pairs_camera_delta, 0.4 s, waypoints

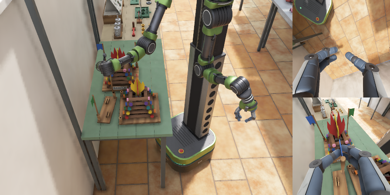R -249 -221 1746, 23 -19 95, 97 11 -22, 0, tips 0 -7 144, 12 6 146, -12 6 146. L 547 121 1434, 4 71 70, 85 34 -39, 20, tips 0 19 145, 12 -17 146, -12 -18 147. Base. Camera 2203, -4 -71 -71

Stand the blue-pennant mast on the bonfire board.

R: position x=+14 y=+29 z=-69 rotation rx=-20.9 ry=-3.7 rz=+10.9 thumb thumb_x=+0 thumb_y=+20 thumb_z=-11 index index_x=+0 index_y=-15 index_z=-8 middle middle_x=+0 middle_y=-16 middle_z=-9 | L: position x=+0 y=+0 z=+0 grip=+1 thumb thumb_x=+0 thumb_y=+0 thumb_z=+0 index index_x=+0 index_y=+0 index_z=+0 middle middle_x=+0 middle_y=+0 middle_z=+0 | base forward=+0 left=+0 turn_left=+0.0
